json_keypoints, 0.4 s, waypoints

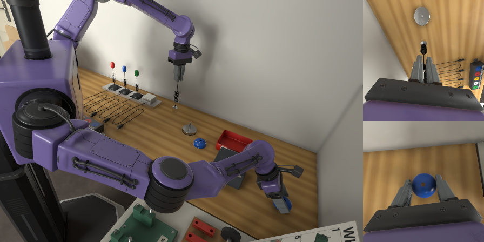R 722 -428 42, 48 -43 -77, -66 -75 0, 55. L 532 139 244, 0 0 -100, -97 -26 0, 10. Base. Camera 194 -675 627, 35 74 -57, 93 -35 11
{"right": {"points": [664.2, -376.8, 133.7, 747.0, -399.7, 41.8, 697.1, -456.3, 41.9]}, "left": {"points": [531.9, 139.0, 364.3, 517.2, 135.1, 244.4, 546.5, 142.8, 244.3]}, "base": [0.0, 0.0, 0.000]}

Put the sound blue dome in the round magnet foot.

{"right": {"points": [617.6, -276.4, 223.4, 701.0, -269.1, 131.3, 680.4, -331.5, 131.2]}, "left": {"points": [531.2, 139.5, 364.9, 521.7, 136.9, 244.9, 541.0, 142.0, 244.9]}, "base": [0.4, 0.0, 0.000]}
